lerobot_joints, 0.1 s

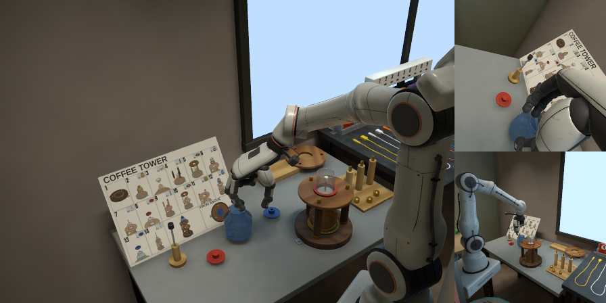R joints 22 -3 123 28 56 -99, 515 -51 184, -3 0 -100, 80 60 -2, 48, tips 21 31 177, 33 99 178, 9 102 178, -14 57 94, -30 56 84. Torso joints 396. Base. Camera -84 663 935, 59 -62 -52, -75 -66 -7
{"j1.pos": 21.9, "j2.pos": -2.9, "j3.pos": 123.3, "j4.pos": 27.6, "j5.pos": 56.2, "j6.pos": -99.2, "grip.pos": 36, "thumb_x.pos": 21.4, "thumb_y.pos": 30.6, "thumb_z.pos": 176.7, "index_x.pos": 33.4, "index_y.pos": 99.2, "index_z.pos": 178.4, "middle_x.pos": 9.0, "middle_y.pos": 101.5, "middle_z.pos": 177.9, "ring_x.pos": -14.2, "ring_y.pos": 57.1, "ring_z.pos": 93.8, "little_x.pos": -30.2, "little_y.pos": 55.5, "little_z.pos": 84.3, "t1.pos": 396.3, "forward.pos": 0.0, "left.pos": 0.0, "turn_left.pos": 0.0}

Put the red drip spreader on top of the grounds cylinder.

{"j1.pos": 15.9, "j2.pos": 0.7, "j3.pos": 123.7, "j4.pos": 33.1, "j5.pos": 49.1, "j6.pos": -98.1, "grip.pos": 24, "thumb_x.pos": 21.4, "thumb_y.pos": 40.6, "thumb_z.pos": 176.7, "index_x.pos": 33.4, "index_y.pos": 93.2, "index_z.pos": 178.4, "middle_x.pos": 9.0, "middle_y.pos": 95.5, "middle_z.pos": 177.9, "ring_x.pos": -14.3, "ring_y.pos": 56.8, "ring_z.pos": 93.3, "little_x.pos": -29.7, "little_y.pos": 55.6, "little_z.pos": 84.4, "t1.pos": 396.3, "forward.pos": 0.0, "left.pos": 0.0, "turn_left.pos": 0.0}
